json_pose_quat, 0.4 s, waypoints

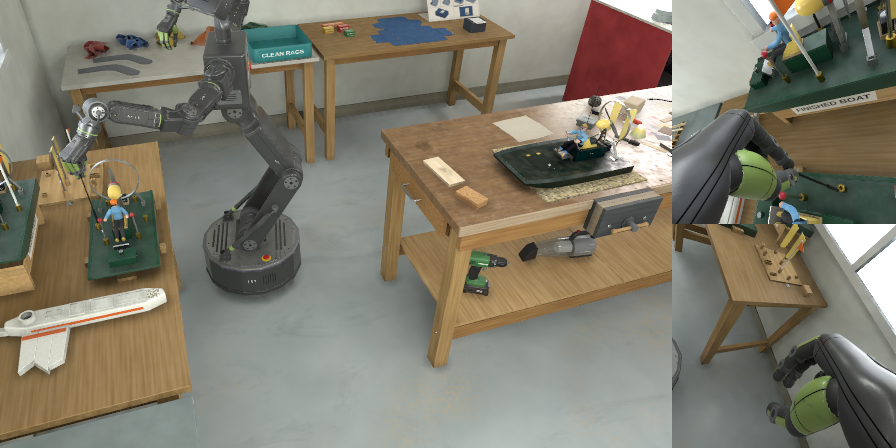R 302 -361 295, 0 0 -100, 58 82 0, 24, tips 15 28 124, 24 66 125, 6 66 125, -10 40 66, -22 39 60. L 462 711 271, 0 0 -100, -75 -67 1, 0, tips 15 -39 125, 16 -53 126, 6 -44 67, -10 -42 60, -22 -41 54. Base. Camera -189 2244 1231, -9 -78 -62, -99 11 1
{"right": {"position": [0.302, -0.361, 0.295], "rotation": [0.000, 0.303, 0.953, 0.002], "gripper": 0.024, "thumb": [0.015, 0.028, 0.124], "index": [0.024, 0.066, 0.125], "middle": [0.006, 0.066, 0.125], "ring": [-0.010, 0.040, 0.066], "little": [-0.022, 0.039, 0.060]}, "left": {"position": [0.462, 0.711, 0.271], "rotation": [0.002, 0.913, -0.408, -0.001], "gripper": 0.000, "thumb": [0.015, -0.039, 0.125], "index": [0.016, -0.053, 0.126], "middle": [0.006, -0.044, 0.067], "ring": [-0.010, -0.042, 0.060], "little": [-0.022, -0.041, 0.054]}, "base": [0.000, 0.000, 0.000]}

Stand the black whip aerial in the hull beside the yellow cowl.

{"right": {"rotation": [0.000, 0.303, 0.953, 0.003], "thumb": [0.015, 0.027, 0.124], "little": [-0.022, 0.040, 0.060]}, "left": {"position": [0.465, 0.709, 0.270], "rotation": [0.002, 0.913, -0.409, -0.001], "thumb": [0.017, -0.046, 0.123], "index": [0.017, -0.047, 0.124], "ring": [-0.010, -0.041, 0.060]}}
